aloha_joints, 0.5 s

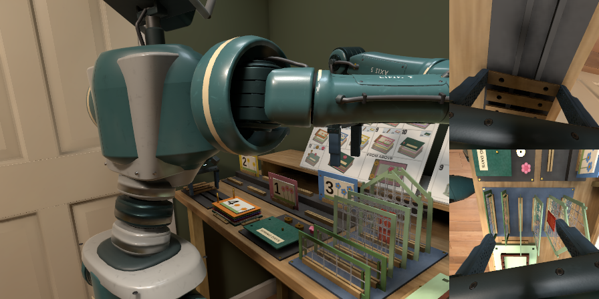R joints 79 63 -66 128 -85 104 -24, 347 -241 240, 0 0 -100, 100 -1 0, 94. L joints 78 67 -106 101 -101 65 -67, 411 364 20, 0 1 -100, -97 25 0, 104. Torso joints 405. Base. Camera -300 -516 409, 68 71 -20, 71 -70 -7
[1.356, 1.175, -1.842, 1.760, -1.762, 1.132, -1.178, 0.95, 1.383, 1.096, -1.154, 2.240, -1.481, 1.815, -0.420, 0.85, 0.405, 0.000, 0.000, 0.000]

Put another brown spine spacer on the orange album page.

[1.417, 1.208, -1.802, 1.849, -1.740, 1.232, -1.141, 0.82, 1.395, 1.236, -1.103, 2.206, -1.439, 1.850, -0.605, 0.85, 0.405, 0.000, 0.000, 0.000]
